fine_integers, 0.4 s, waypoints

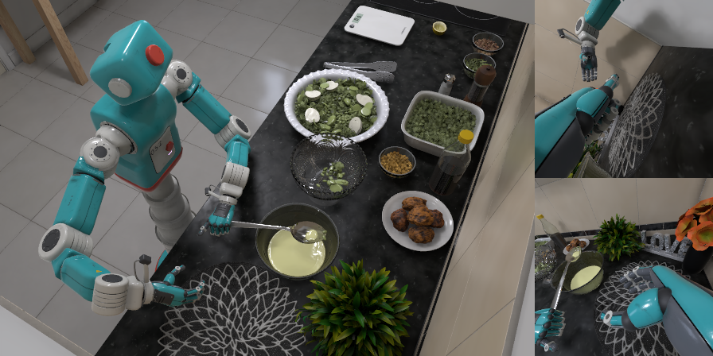R 385 -286 1100, 0 86 -50, 97 -13 -23, 41, tips 10 6 82, 14 56 82, 3 56 82, -8 56 81, -18 58 72. L 337 -144 975, 19 -51 -84, -8 84 -53, 0, tips 36 -66 51, 15 -31 37, 3 -30 35, -8 -28 32, -20 -28 31. Camera 719 -502 1936, -31 49 -82, 88 48 -4
38484,-28563,110041,-17448,-13334,-7688,4092,988,556,8195,1382,5632,8233,272,5644,8237,-827,5617,8057,-1793,5812,7225,33657,-14373,97459,-1919,28597,-8190,0,3566,-6635,5148,1522,-3134,3740,318,-3004,3529,-846,-2829,3157,-1952,-2779,3083

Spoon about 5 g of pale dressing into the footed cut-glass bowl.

38479,-28576,110043,-17448,-13333,-7689,4127,990,514,8183,1412,5547,8270,274,5647,8234,-805,5613,8057,-1790,5810,7226,33672,-15530,101422,-2888,28286,-7966,0,3560,-6641,5145,1582,-3307,3681,318,-3269,3415,-857,-3093,3013,-1973,-2936,2961
